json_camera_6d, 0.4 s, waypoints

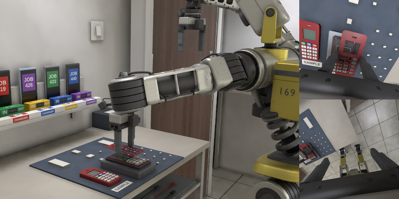R 167 -206 1361, -2 98 20, 73 -12 67, 110. L -84 157 1146, -3 98 21, 56 -16 81, 57. Base. Camera 466, 2 -98 -20
{"right": {"position": [0.167, -0.206, 1.361], "rotation": [-0.684, -0.164, 0.711, 0.729, -0.125, 0.673], "gripper": 0.110}, "left": {"position": [-0.084, 0.157, 1.146], "rotation": [-0.829, -0.141, 0.541, 0.558, -0.159, 0.814], "gripper": 0.057}, "base": [0.000, 0.000, 0.000]}

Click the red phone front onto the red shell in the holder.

{"right": {"position": [0.167, -0.206, 1.362], "rotation": [-0.684, -0.165, 0.711, 0.729, -0.125, 0.673], "gripper": 0.110}, "left": {"position": [-0.071, 0.176, 1.118], "rotation": [-0.830, -0.131, 0.543, 0.558, -0.160, 0.814], "gripper": 0.055}, "base": [0.000, 0.000, 0.000]}
